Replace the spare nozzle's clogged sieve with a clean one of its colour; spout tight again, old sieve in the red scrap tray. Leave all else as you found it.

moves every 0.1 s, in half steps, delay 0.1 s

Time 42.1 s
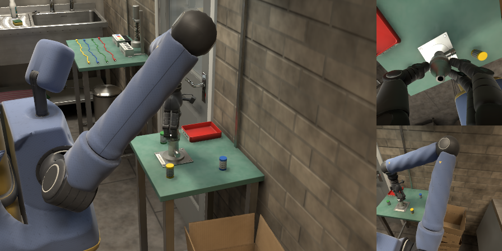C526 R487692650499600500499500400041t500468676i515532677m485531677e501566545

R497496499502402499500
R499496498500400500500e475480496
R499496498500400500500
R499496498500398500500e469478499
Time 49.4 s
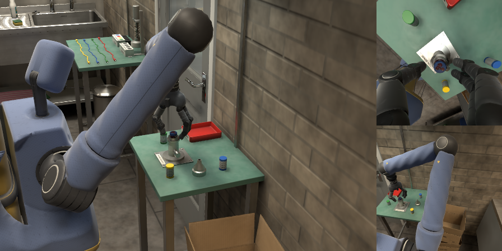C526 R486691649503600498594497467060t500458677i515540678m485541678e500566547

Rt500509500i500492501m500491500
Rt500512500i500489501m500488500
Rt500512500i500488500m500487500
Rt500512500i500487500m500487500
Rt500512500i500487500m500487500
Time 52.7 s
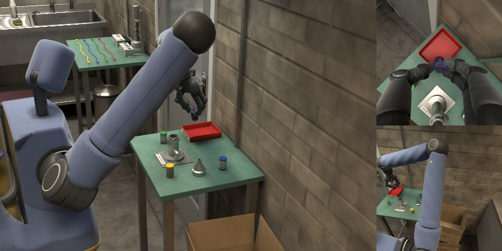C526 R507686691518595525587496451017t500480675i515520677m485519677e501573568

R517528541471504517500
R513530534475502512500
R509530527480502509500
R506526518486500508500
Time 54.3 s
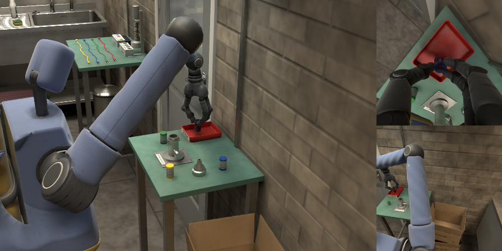C526 R512704701507600496586492450017t500480675i515520677m485519677e496584597

R497514499
hold
hold
hold
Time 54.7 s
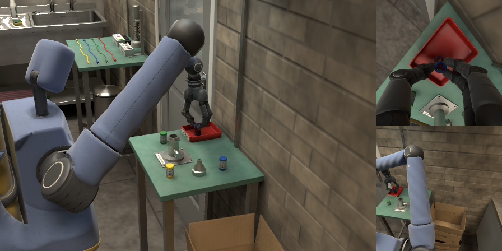C526 R512707700507600496586492450017t500480675i515520677m485519677e497585598

R498498501
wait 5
Rt500529486i500475489m500475489
hold
Rt500521491i500482493m500482493
R497500499t500506498i500495498m500495498
R497502499500498500500t500499500i500501500m500501500
Rt500498500i500502500m500502500
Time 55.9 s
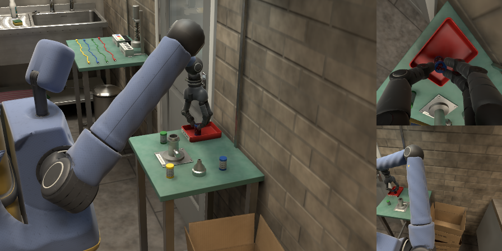C526 R512707700507600496586492450018t500479675i515520677m485520677e497585598

R497500499500502500500t500497500i500503500m500503500
Rt500496500i500504500m500505500
R498494501t500488500i500512500m500513500
R498484501t500490501m500511501
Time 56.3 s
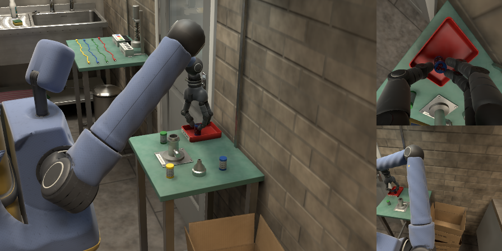C526 R512707700507600496586492450027t500475675i515525677m485524678e497585598

R499472498i500507500
R500458488503500498500
R504450475508502493500
R512454453516504488500t500499500
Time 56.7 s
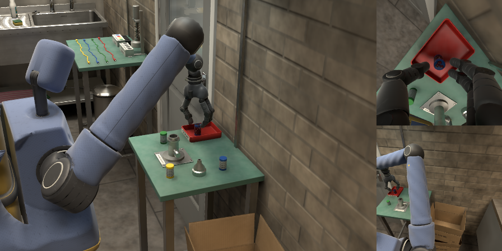C526 R512700699508600498586492449045t500466676i515533678m485533678e496580592

R515464438523506484500
R519474433526508480500
R515482435526510480500
R513488439528510481500
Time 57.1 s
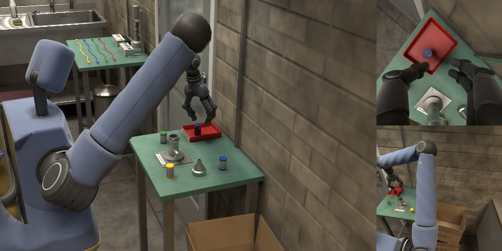C526 R516694688519598511583490445045t500465676i515533678m485533678e501575574

R515490438528512481500e520488404
R515494435526512480500
R515494435526514480500
R519496429525516483500
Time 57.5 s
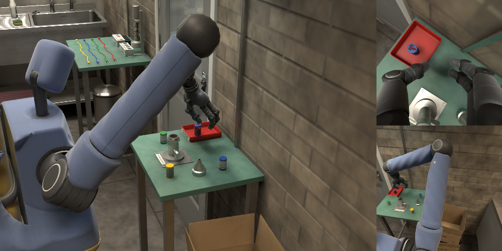C526 R520692673537588530575491435046t500465676i515533678m485533678e506571548

R522498420524518486500e510498418
R524498411521520488500
R525498409514520492500
R527502408506520499500e509506425
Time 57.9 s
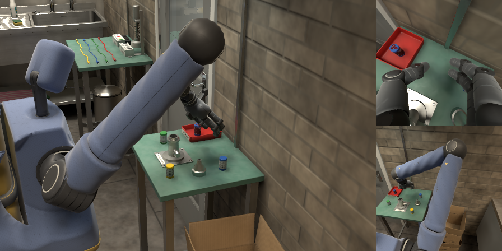C526 R526692655550578538565496424046t500465676i515533678m485533678e508571531

R530506408500518504500e506508427
R526512418494514506500e507512433
R521518430492510507500e512518446
R516522449492506507500e514518461
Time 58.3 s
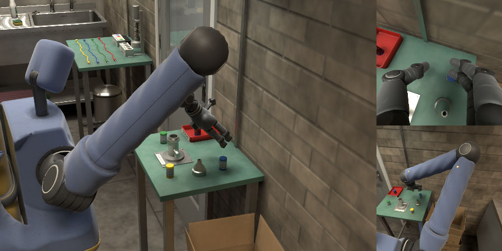C526 R532694636551579533556498417046t500465676i515533678m485534678e509573516

R511524463494504506500
R504524479495502503500
R500518493497502502500
R499510498
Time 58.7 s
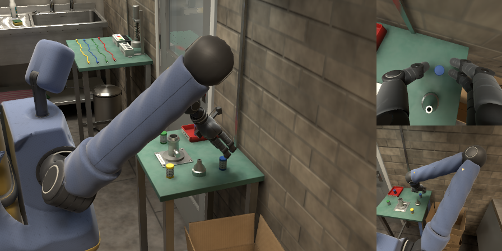C526 R534700629549582529554497416046t500465676i515533678m485534678e512576514

hold
hold
hold
R494508501
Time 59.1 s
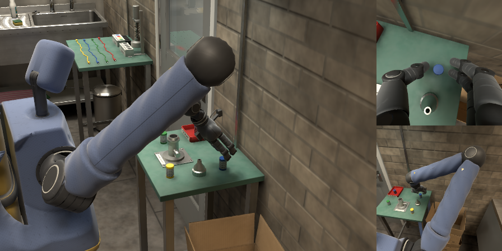C526 R535701628549583528553497415046t500465676i515533678m485534678e512576514

R491522501
R491530501
R493532500
R496526500e513514511
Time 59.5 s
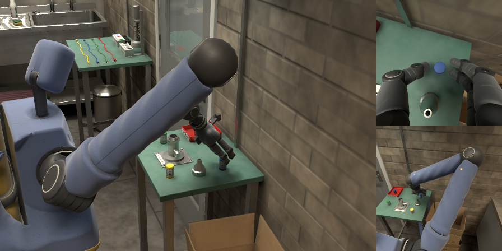C526 R533707628549583528553497415046t500465676i515533678m485534678e515579517

R497518499e509508507
hold
R497500502
hold
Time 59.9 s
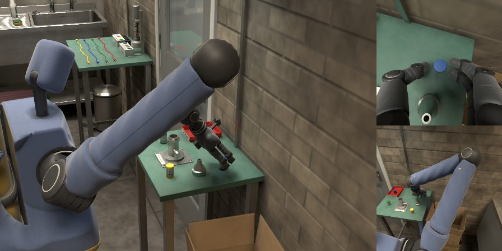C526 R533710628549583528553497415046t500465676i515533678m485534678e515579519

hold
Rt500504500i500497500m500495499
Rt500511500i500489500m500487499
Rt500511501m500488500
Rt500511500i500489500m500488500
Rt500502499i500499500m500499500
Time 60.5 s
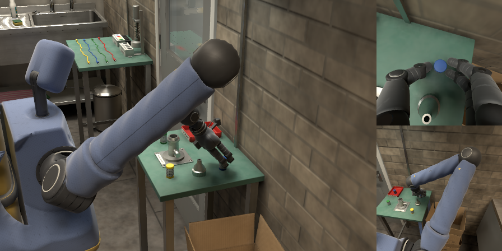C526 R533710628549583528553497415026t500475677i515524678m485523678e515579519

Rt500511495i500492497m500492497
Rt500521490i500484494m500485493
Rt500527488i500479492m500479491
R498494501
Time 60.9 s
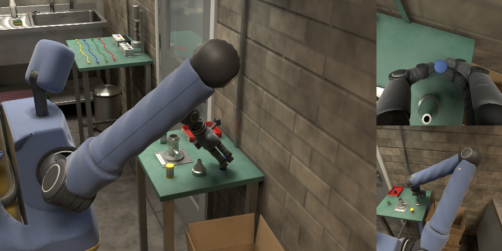C526 R533710628549583528553497415020t500479675i515522677m485520677e515579519

R497482499
R494466501
R479448508500496500500
R461434516500494500500e468470484
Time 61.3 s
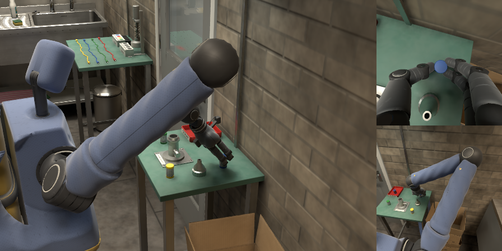C526 R533705629549583528554497416019t500479675i515521677m485520677e513577516

R440432524500488500500e460464491
R424436533500484500500e462466495
R416444535500480500500e467474496
R414452535498476501500e470478497
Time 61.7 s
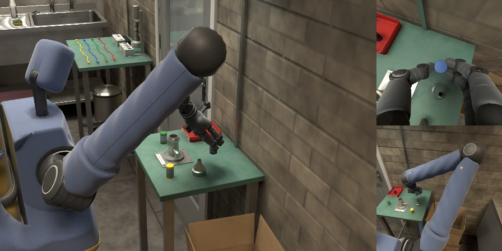C526 R519691634546582533561497421019t500479675i515521677m485520677e503568515

R410456537498474501500e473480497
R408458538500476500500e474480504
R412466536501480502500e476482510
R420472533501484502500
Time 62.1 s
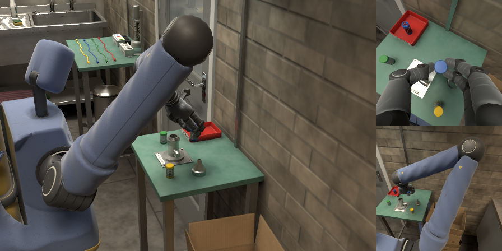C526 R500682642540582540574496433019t500479675i515521677m485520677e496562517

R431484529501490502500
R444496524501494502500
R463506517
R480512509500498500500
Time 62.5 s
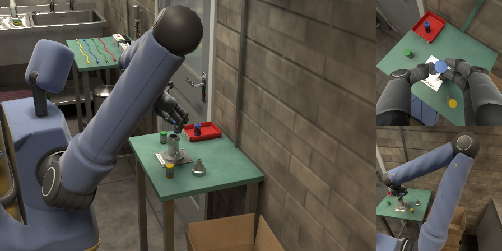C526 R487680648537582543578497438019t500479675i515521677m485520677e492559524

R490510503
hold
hold
hold
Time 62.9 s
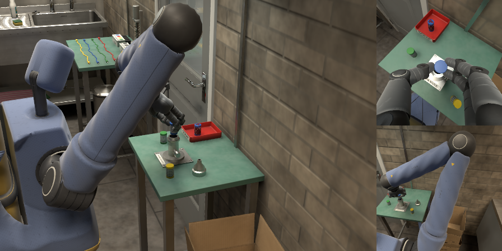C526 R486682648537582543579497439019t500479675i515521677m485520677e492559525

R497500502495500503500
R498504504490500506500e501500509
R499508505487500505500
R498510504490500503500
